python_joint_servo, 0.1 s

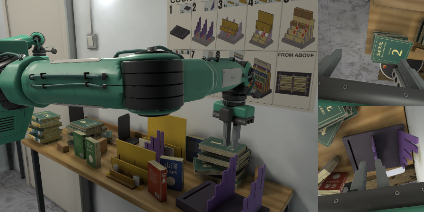R joints 111 79 -114 89 95 -87 16, 529 -598 990, 0 1 -100, -11 -99 -2, 17. L joints 136 85 -120 114 -81 102 -151, 442 490 1096, 1 0 -100, 0 -100 0, 110. Torso joints 629. Base. Camera -147 -945 1283, 70 67 -24, 69 -73 -1
right.servo_j([1.936, 1.385, -1.983, 1.559, 1.651, -1.511, 0.272])
right.gripper.move(0.017)
left.servo_j([2.370, 1.483, -2.100, 1.986, -1.407, 1.779, -2.639])
left.gripper.move(0.110)
torso.move(0.629)
base.move(0.000, 0.000, 0.000)

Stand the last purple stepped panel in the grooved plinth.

right.servo_j([1.983, 1.348, -2.014, 1.637, 1.667, -1.523, 0.564])
right.gripper.move(0.020)
left.servo_j([2.369, 1.484, -2.101, 1.986, -1.407, 1.778, -2.639])
